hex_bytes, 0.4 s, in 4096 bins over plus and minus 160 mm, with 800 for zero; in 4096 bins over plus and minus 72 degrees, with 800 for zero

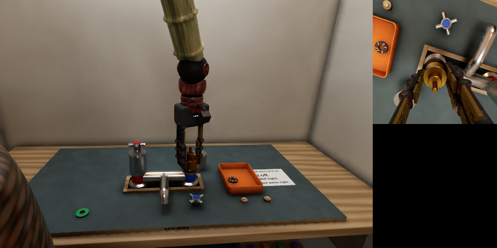R 20 347 630, 0 100 0, -89 0 -45, 41. Base. Camera 448, 1 34 94, 100 -3 0

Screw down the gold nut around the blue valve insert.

8017FB8028027FDD60C17800800800
